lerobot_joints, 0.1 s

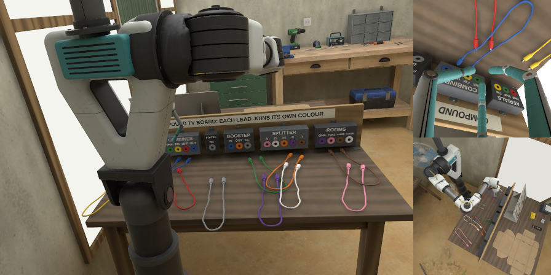R joints 78 11 -100 107 61 -76 5, 510 161 148, 22 15 -96, -11 99 13, 31, tips 0 -22 199, 19 11 200, -19 11 200. Torso joints 482. Base. Camera -497 -338 616, 87 29 -40, 27 -96 -11
{"j1.pos": 78.4, "j2.pos": 10.9, "j3.pos": -99.6, "j4.pos": 106.8, "j5.pos": 60.8, "j6.pos": -75.7, "j7.pos": 5.4, "grip.pos": 18, "thumb_x.pos": 0.0, "thumb_y.pos": -21.9, "thumb_z.pos": 199.4, "index_x.pos": 18.6, "index_y.pos": 10.9, "index_z.pos": 199.7, "middle_x.pos": -18.7, "middle_y.pos": 10.9, "middle_z.pos": 199.7, "t1.pos": 481.9, "forward.pos": 0.0, "left.pos": 0.0, "turn_left.pos": 0.0}

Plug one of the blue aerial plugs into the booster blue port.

{"j1.pos": 75.9, "j2.pos": 10.0, "j3.pos": -101.5, "j4.pos": 106.5, "j5.pos": 53.2, "j6.pos": -76.8, "j7.pos": 15.3, "grip.pos": 12, "thumb_x.pos": 0.0, "thumb_y.pos": -17.6, "thumb_z.pos": 199.4, "index_x.pos": 14.1, "index_y.pos": 8.3, "index_z.pos": 199.8, "middle_x.pos": -14.2, "middle_y.pos": 8.3, "middle_z.pos": 199.8, "t1.pos": 481.8, "forward.pos": -0.1, "left.pos": -0.2, "turn_left.pos": 0.0}
